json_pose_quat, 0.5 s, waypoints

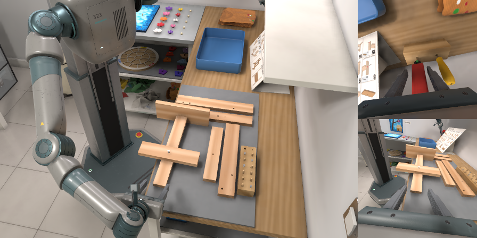R 607 -250 876, -41 75 -52, 88 48 0, 71. L 314 1016 952, 51 22 -83, -42 91 -1, 65. Base. Camera 1085 -628 1818, -49 51 -71, 73 68 -1
{"right": {"position": [0.607, -0.250, 0.876], "rotation": [0.420, -0.446, -0.749, -0.252], "gripper": 0.071}, "left": {"position": [0.314, 1.016, 0.952], "rotation": [0.285, -0.205, 0.935, 0.057], "gripper": 0.065}, "base": [0.000, 0.000, 0.000]}

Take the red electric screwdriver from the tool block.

{"right": {"position": [0.606, -0.250, 0.876], "rotation": [0.421, -0.445, -0.749, -0.253]}, "left": {"position": [0.337, 1.028, 0.918], "rotation": [0.284, -0.206, 0.935, 0.061]}}
